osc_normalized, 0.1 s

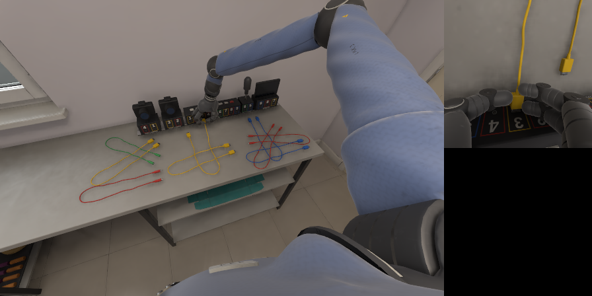R 910 -178 39, 17 21 -96, -3 98 21, 10, tips 0 -20 159, 15 9 160, -15 17 160. Base. Head -19 49. Camera 132 -31 709, 62 -21 -76, -32 -95 0

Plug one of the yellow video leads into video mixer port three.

[0.008, 0.006, 0.005, 0.000, 0.000, 0.000, 1.00, 0.000, 0.006, 0.000, 0.000, 0.000, 0.000, 0.000, 0.000, 0.000, 0.000, 0.000, 0.000, 0.000, 0.000]
